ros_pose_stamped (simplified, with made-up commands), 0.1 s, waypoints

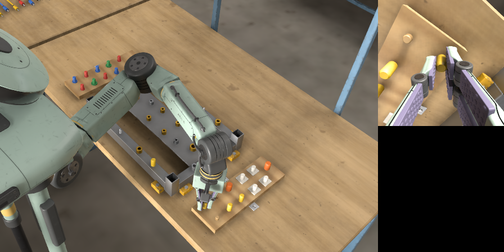R 480 -339 44, 0 0 -100, -49 87 0, 12. Base. Camera -139 -736 1146, 54 42 -73, 67 -74 6
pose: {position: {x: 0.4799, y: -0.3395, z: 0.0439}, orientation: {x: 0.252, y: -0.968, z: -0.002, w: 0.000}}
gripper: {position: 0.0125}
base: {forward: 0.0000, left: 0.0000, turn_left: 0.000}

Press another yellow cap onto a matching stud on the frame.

pose: {position: {x: 0.4800, y: -0.3397, z: 0.0442}, orientation: {x: 0.246, y: -0.969, z: 0.000, w: 0.000}}
gripper: {position: 0.0000}
base: {forward: 0.0000, left: 0.0003, turn_left: 0.000}
